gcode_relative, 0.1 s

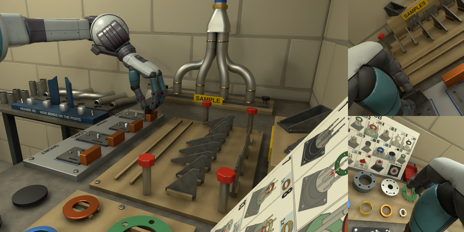R 672 -297 322, 0 0 -100, 93 -36 0, 119, tips 21 -14 152, 30 130 154, 6 130 155. L 677 342 59, 13 -1 -99, -99 0 -13, 14, tips 22 -41 153, 30 -75 155, 6 -75 155. Base. Camera 1069 -352 295, -38 87 -33, 91 40 2

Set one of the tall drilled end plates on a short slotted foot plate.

T2 G91 G1 X0.0 Y0.0 Z2.1
